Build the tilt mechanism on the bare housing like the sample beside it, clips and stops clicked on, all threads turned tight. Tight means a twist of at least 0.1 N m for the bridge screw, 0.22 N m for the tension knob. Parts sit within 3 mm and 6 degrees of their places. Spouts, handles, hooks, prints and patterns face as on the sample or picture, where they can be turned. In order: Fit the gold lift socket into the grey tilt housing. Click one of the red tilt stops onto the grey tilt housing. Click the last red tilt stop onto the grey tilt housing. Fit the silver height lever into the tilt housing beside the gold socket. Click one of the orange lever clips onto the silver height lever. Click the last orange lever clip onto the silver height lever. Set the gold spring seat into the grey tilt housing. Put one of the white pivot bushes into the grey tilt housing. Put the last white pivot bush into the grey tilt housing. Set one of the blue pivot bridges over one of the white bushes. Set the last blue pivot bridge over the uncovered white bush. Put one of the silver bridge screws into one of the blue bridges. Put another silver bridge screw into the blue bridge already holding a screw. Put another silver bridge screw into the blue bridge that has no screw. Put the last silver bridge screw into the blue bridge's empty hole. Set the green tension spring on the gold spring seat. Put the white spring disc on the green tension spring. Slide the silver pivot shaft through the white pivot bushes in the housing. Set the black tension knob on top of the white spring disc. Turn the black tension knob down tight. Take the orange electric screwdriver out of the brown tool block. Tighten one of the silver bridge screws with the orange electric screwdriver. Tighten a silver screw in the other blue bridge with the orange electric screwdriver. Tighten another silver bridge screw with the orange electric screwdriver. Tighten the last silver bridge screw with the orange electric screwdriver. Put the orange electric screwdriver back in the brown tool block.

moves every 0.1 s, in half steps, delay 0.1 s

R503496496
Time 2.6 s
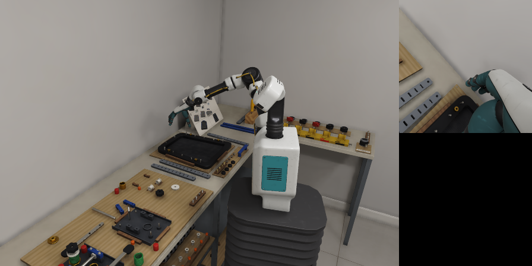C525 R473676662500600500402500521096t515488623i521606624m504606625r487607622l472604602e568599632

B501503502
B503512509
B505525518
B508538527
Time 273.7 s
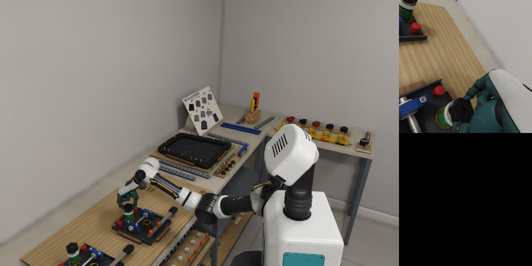C525 R423720527500600500400500501019t515523624i515570625m507544565r491540558l479540553e513693492

R501496496500574500500m500501498r499501499l500501499
R501496496502574500500
R501494496502574500500
R501496496500574500500r500501499l500501499
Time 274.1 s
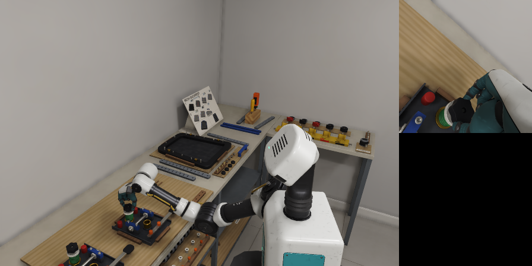C525 R423720527500600500412500548020t515523624i515570625m507545563r490541557l478541552e513698484

R501494496500574500500
R501494496500574498500
R501494496502574498500
R501494496502574498500
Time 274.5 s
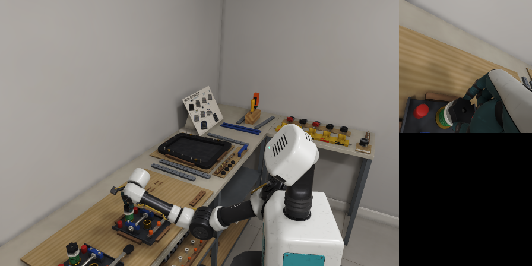C525 R423720527500600500445500584020t514523624i515570625m507545563r490542556l478542551e508697476

R501494496500574500500
R501494496500574500500
R501494496500574498500
R501494496500564498500
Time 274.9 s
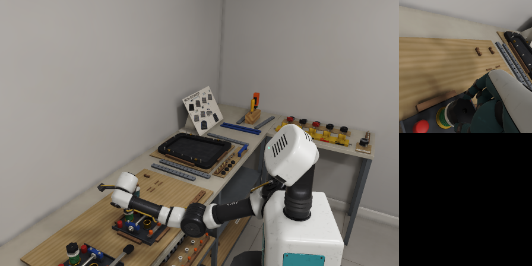C525 R423720526500600500490500600020t511523624i516570625m507545563r490542556l478542551e500690471

R503494496500540498500t511538485r500501499
hold
R505494497500504500500
Rt515538485
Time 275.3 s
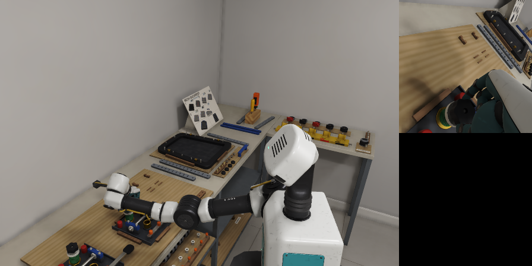C525 R423720527500600500513500599019t508523624i516570625m507545563r490543556l478542551e494679470

hold
hold
R503494496
Rt509524494i502477493
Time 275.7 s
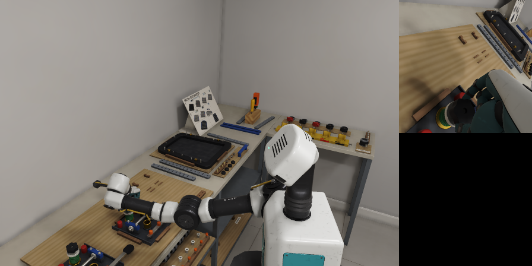C525 R423720527500600500513500599020t510523624i516570625m507545563r490543556l478542551e494680470

Rt501504499i500496499
Rt500498500i500502500
Rt500496500i500503500
Rt502490500i500507500m500500502r500499501l500499501
Rt504488500i499511500m500499506r500499502
Rt504493500r500499505l501498505
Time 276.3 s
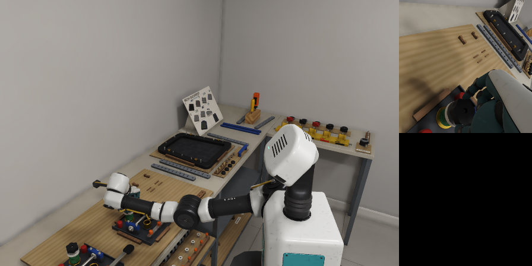C525 R423720526500600500513500599027t510518624i516575625m507545563r490543556l478542551e494679470

Rt503499500i499502500m500500506r500499504l500499504
R502496498500490500500i499497500m500500506r500499507l501499506
R502496498500462500500t501502501
R502498498500438500500r500499504l501499503
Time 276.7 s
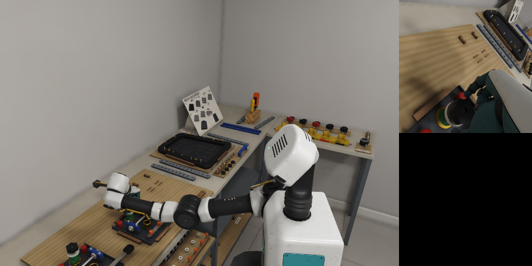C525 R423720526500600500512500599036t514512624i515582625m507544571r490541561l478540556e494680470

R504496499500424500500t501501500r500500502
R502496498500422500500m499500501l500500501
R502496498500420500500l500500501
R501496496500420500500m500500501
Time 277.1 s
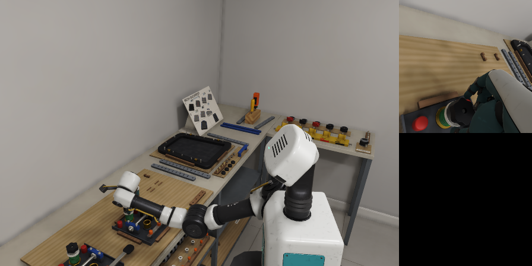C525 R423720526501600500468500595034t515513624i515580626m506544574r490540566l479539559e502693472

R502494498500422502500
R502496498500432502500
R502496498500460502500
R501496496500484500500
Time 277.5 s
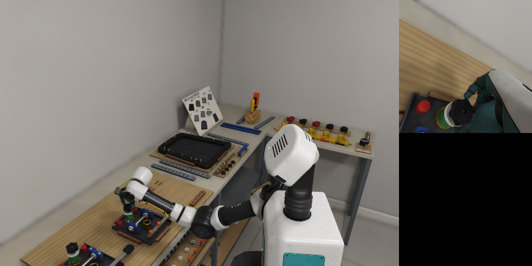C525 R423720527500600500426500567034t515513624i515580626m506544574r490541566l479539560e510698479

hold
hold
Rt500504500i500496500
Rt500505500i500495500
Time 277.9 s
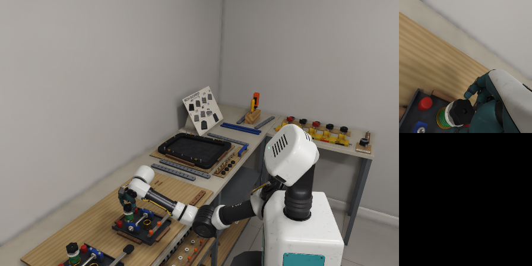C525 R423720526500600500421500561034t515513624i515580626m506544575r490541566l479539560e510699480

Ri500495500
Rt500504500i500495500
R502496498t500504500i500494500
Ri500494500
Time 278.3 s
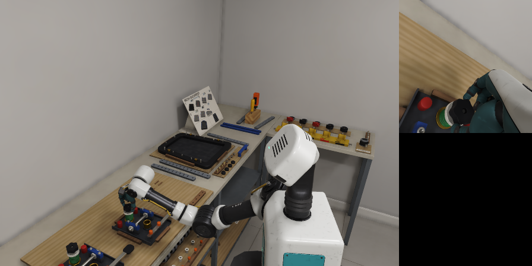C525 R423720526500600500421500561027t515518624i515575626m506544575r490541566l479539560e511699480

Rt500510499i501489498m500500499l500500499
Rt502525494i504475492m500500497r500500497l500500498
Rt504538487i506463485l501500497
R502496498500510500500t504538486i506463484m500500497r500500497
R502496498500522500500t503534489i504467488m500500497r500500497l501501497
R504496499502538500500t503531490i505469489m500500497
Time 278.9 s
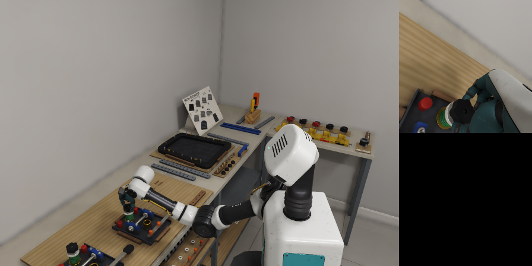C525 R423720526500600500422500563021t515521624i515571625m507544571r490540563l479539557e510699480

R504496501502554500500t504535488i505466486m500500497r500500497l500500498
R502496498500564500500t505538485i501463483m500500497r500500497l500500498
R500496498500570500500t507538485m500500497l500500498
R506494501500574498500t512536486m500500497r499501497l500501498
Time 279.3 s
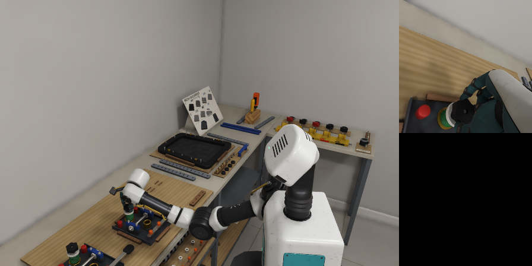C525 R422720526500600500445500583019t510523623i519569625m507544568r491540560l479540554e506697475

R508494500502574498500t514536486i502464484m500500497l500501498
R510494500502562498500
R505494497500482500500t516535486m500501498r500501499l500501499
hold
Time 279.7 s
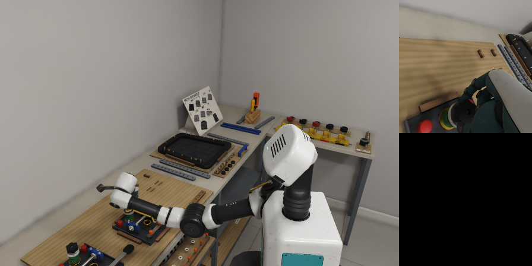C525 R422720526500600500482500598017t508525623i520569625m507544564r490541557l479541552e499689470

hold
R504496499500498500500
hold
R501496496500500500500t512535486i502465484r500501499
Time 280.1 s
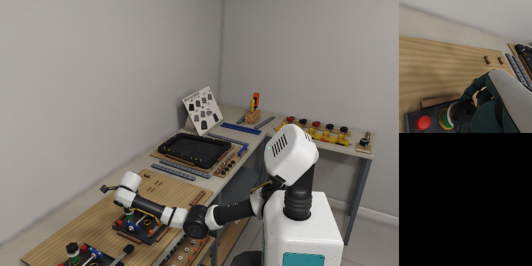C525 R422720526500600500468500595018t514524623i519568625m507545563r490542556l478542551e502692472

hold
hold
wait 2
R503496496500500500500
hold
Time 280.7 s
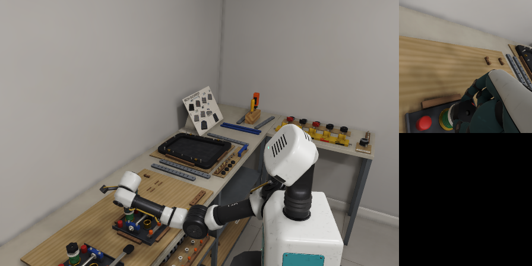C525 R422720526499600500468500595017t515525623i517568625m507545563r490543556l478542551e502692472

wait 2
Rt507522494i502478493
Rt501504499i500496499
Rt500498500i500502500
Rt500496500i500503500
R502496498t500491500i500507500m500500502r500499501l500499501
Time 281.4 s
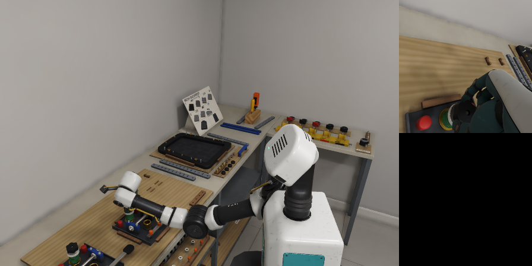C525 R422720526499600500467500595019t516523624i517570625m507545563r490543556l478542551e502692472

Rt500491500i499509500m500499506r500497503l501498503
Rt500494501i498509500r500498506l501498505
Rt499498501i498502500m500500506r500499504
R503490496m500500506r500500503
